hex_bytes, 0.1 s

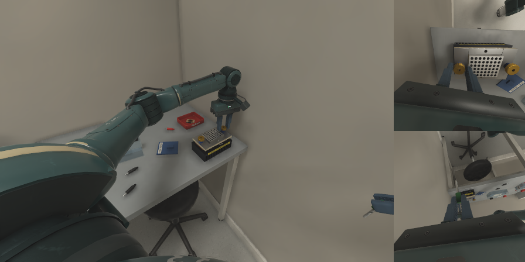R 341 267 136, -42 71 56, -81 -2 -59, 10. L 113 364 518, 1 100 0, -92 0 -40, 31. Base. Head 36 37. Camera 457, 0 60 80, 100 0 0

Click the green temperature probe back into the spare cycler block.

800800800800800800FF28008008007FF8007E5D4C800800800800800
